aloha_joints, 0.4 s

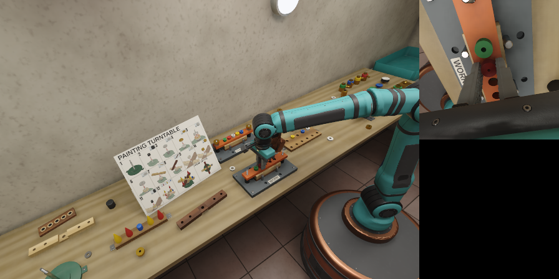R joints -108 2 100 0 77 146, -128 588 82, 0 0 -100, 61 79 0, 20. Base. Camera -840 478 840, 69 34 -64, 36 -93 -11
[-1.883, 0.042, 1.748, -0.001, 1.351, 2.541, 0.18, 0.000, 0.000, 0.000]

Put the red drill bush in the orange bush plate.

[-1.882, 0.041, 1.749, -0.001, 1.351, 2.540, 0.32, 0.000, 0.000, 0.000]
